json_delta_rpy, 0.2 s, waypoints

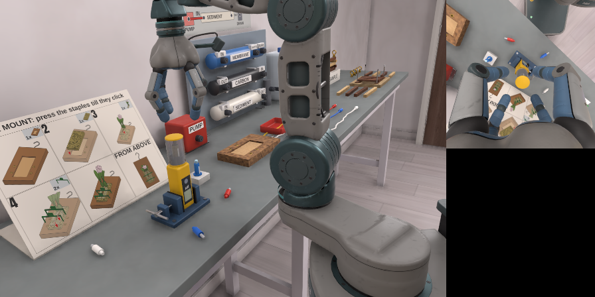R 394 -293 1117, 0 0 -100, 73 69 0, 69, tips 0 -44 157, 45 0 158, 0 45 158, -45 0 158. Base. Camera 319 444 1307, -2 -93 -37, -100 5 -7

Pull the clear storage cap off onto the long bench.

{"arm": {"position": {"x": 22.6, "y": 7.0, "z": -2.0}, "rotation": {"roll": -0.3, "pitch": -0.1, "yaw": -2.5}, "grip": 0.41, "thumb": {"thumb_x": 0.0, "thumb_y": 1.6, "thumb_z": 0.0}, "index": {"index_x": -2.0, "index_y": 0.0, "index_z": 0.0}, "middle": {"middle_x": 0.0, "middle_y": -2.0, "middle_z": 0.0}, "ring": {"ring_x": 2.0, "ring_y": 0.0, "ring_z": 0.0}}}
